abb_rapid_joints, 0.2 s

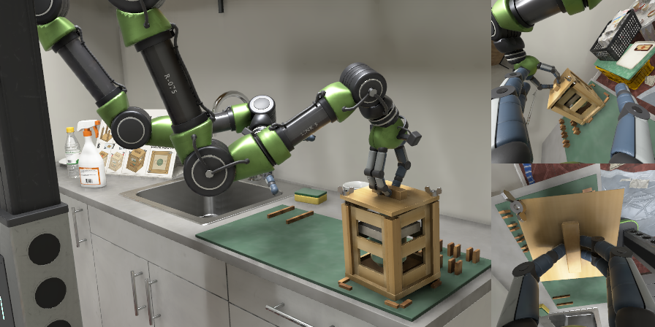R joints 38 11 110 17 -85 154, 485 -501 227, 0 -3 -100, -99 15 0, 16, tips 0 -17 144, 12 16 146, -12 16 146. L joints -35 24 75 52 -103 -43, 419 -276 264, -29 -95 -14, -51 27 -82, 126, tips 0 75 145, 12 -74 147, -12 -74 147. Torso joints 835. Base. Camera -474 -1132 559, 64 73 -23, 74 -67 -5
T_ROB_R: MoveAbsJ [38.1,11.3,110.1,17.4,-84.8,154.1], vmax, fine, tool0;
T_ROB_R: g_MoveTo 15.6;
T_ROB_R: Set_thumb [0.0,-17.0,144.4];
T_ROB_R: Set_index [11.5,15.7,146.1];
T_ROB_R: Set_middle [-11.5,15.7,145.9];
T_ROB_L: MoveAbsJ [-34.7,24.0,74.6,51.8,-103.2,-43.4], vmax, fine, tool0;
T_ROB_L: g_MoveTo 126.1;
T_ROB_L: Set_thumb [0.0,75.2,145.4];
T_ROB_L: Set_index [11.5,-74.0,146.6];
T_ROB_L: Set_middle [-11.5,-74.0,146.6];
Set_torso [834.8];
Set_base [0.0,0.0,0.0];

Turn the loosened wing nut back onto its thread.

T_ROB_R: MoveAbsJ [37.9,10.6,110.7,17.0,-83.7,153.8], vmax, fine, tool0;
T_ROB_R: g_MoveTo 0.9;
T_ROB_R: Set_thumb [0.0,8.5,132.0];
T_ROB_R: Set_index [11.5,-7.1,135.3];
T_ROB_R: Set_middle [-11.5,-6.5,136.4];
T_ROB_L: MoveAbsJ [-34.7,23.9,74.7,51.8,-103.2,-43.4], vmax, fine, tool0;
T_ROB_L: Set_index [11.5,-74.1,146.5];
T_ROB_L: Set_middle [-11.5,-74.1,146.5];
Set_base [0.0,-0.1,0.0];
